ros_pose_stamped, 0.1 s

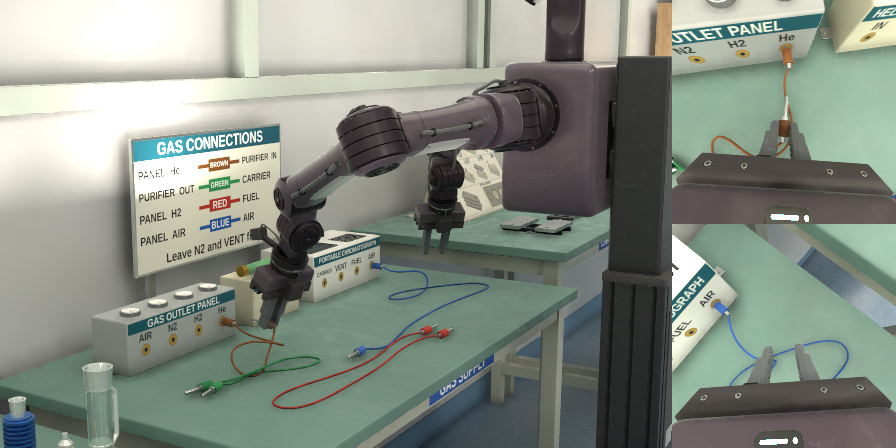R 467 -318 838, 29 -31 -91, -72 -69 0, 31. L 503 321 808, 41 -10 -91, -25 -97 0, 14. Base. Camera -529 1766 1307, 51 -84 -17, -85 -52 0
right_pose: {position: {x: 0.4674, y: -0.3185, z: 0.8380}, orientation: {x: 0.897, y: -0.385, z: 0.198, w: 0.087}}
right_gripper: {position: 0.0314}
left_pose: {position: {x: 0.5034, y: 0.3209, z: 0.8076}, orientation: {x: 0.969, y: -0.121, z: 0.213, w: 0.026}}
left_gripper: {position: 0.0144}
base: {forward: 0.0000, left: 0.0000, turn_left: 0.000}

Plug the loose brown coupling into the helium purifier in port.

right_pose: {position: {x: 0.4670, y: -0.3184, z: 0.8382}, orientation: {x: 0.897, y: -0.384, z: 0.198, w: 0.087}}
left_pose: {position: {x: 0.5103, y: 0.2631, z: 0.8082}, orientation: {x: 0.973, y: -0.083, z: 0.214, w: 0.018}}
left_gripper: {position: 0.0002}
